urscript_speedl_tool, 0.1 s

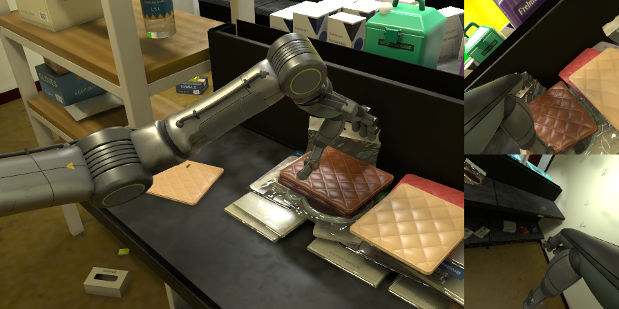R -77 290 -403, 0 100 0, 100 0 -4, 114, tips 18 -13 147, 25 124 148, 5 125 149, -15 125 145, -33 123 122. L 163 495 711, -5 100 0, -75 -4 -66, 114, tips 17 42 126, 25 -153 126, 5 -154 127, -15 -154 123, -37 -149 99. Camera 629, -4 55 84, 100 7 0

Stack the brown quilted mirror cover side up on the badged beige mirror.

speedl(in_tool([0.000, 0.000, 0.000, 0.00, 0.00, 0.00]), a=5) # right
rq_move(0) # right
set_thumb([0.000, 0.000, 0.000]) # right
set_index([0.000, 0.000, 0.000]) # right
set_middle([0.000, 0.000, 0.000]) # right
set_ring([0.000, 0.000, 0.000]) # right
set_little([0.000, 0.000, 0.000]) # right
speedl(in_tool([0.003, -0.004, 0.075, 0.00, 0.00, 0.00]), a=5) # left
rq_move(0) # left
set_thumb([0.000, -0.031, 0.036]) # left
set_index([0.000, 0.035, 0.032]) # left
set_middle([0.000, 0.037, 0.032]) # left
set_ring([0.000, 0.033, 0.032]) # left
set_little([0.011, 0.027, 0.033]) # left
